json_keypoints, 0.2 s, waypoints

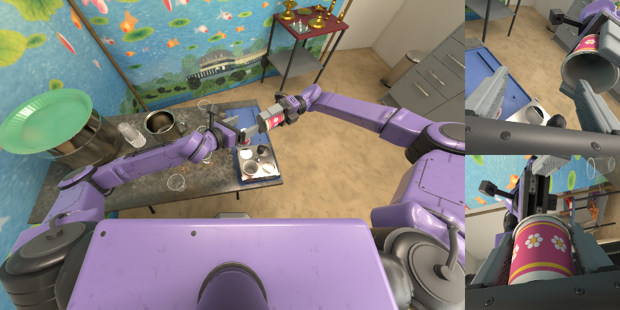R 441 -102 279, -48 88 -7, 4 -6 -100, 68. L 455 -45 256, 62 -71 -32, -66 -70 28, 83. Base. Head 0 63. Camera 113 0 698, 45 0 -89, 0 -100 0
{"right": {"points": [498.3, -206.9, 287.4, 439.3, -99.2, 322.7, 442.5, -104.5, 235.4]}, "left": {"points": [380.1, 40.4, 293.5, 421.2, -81.2, 269.9, 488.8, -9.4, 241.2]}, "base": [0.0, 0.0, 0.000], "head": [-0.003, 1.106]}

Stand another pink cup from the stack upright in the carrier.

{"right": {"points": [511.5, -206.1, 268.4, 454.9, -108.6, 328.2, 448.9, -98.0, 242.3]}, "left": {"points": [373.9, 32.1, 294.7, 415.6, -91.6, 297.6, 488.0, -25.3, 267.7]}}
